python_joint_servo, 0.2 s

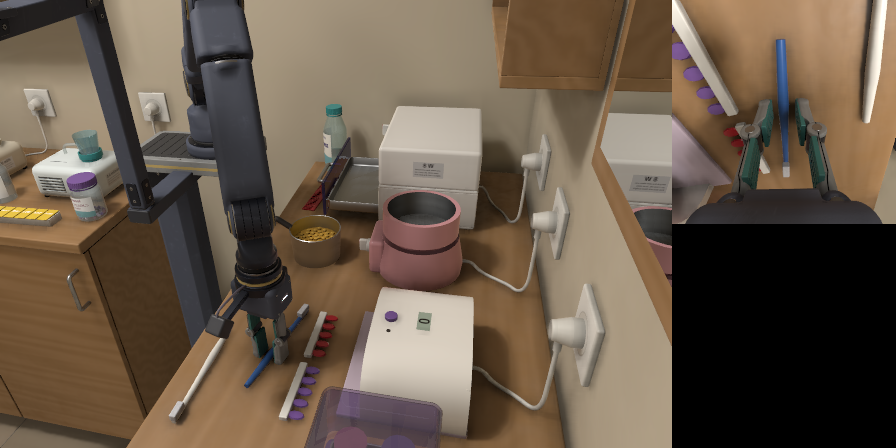R joints 56 53 -3 96 5 32 -140, 345 -387 17, 0 0 -100, -98 21 0, 24. Camera 597 -902 568, -22 83 -51, 97 24 -4
arm.servo_j([0.983, 0.921, -0.057, 1.670, 0.082, 0.553, -2.449])
arm.gripper.move(0.024)

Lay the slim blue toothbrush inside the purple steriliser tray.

arm.gripper.move(0.000)
